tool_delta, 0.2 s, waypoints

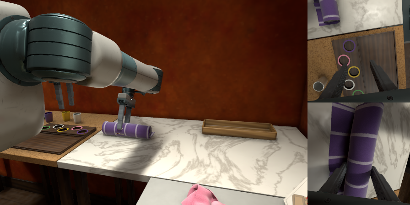R -172 383 987, -15 87 -46, -27 -49 -83, 63. L -438 250 983, 0 100 0, -31 0 -95, 60. Base. Camera 422, -1 25 97, 100 4 0

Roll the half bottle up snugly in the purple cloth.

R500500502498501500513 L501500500 B500500500
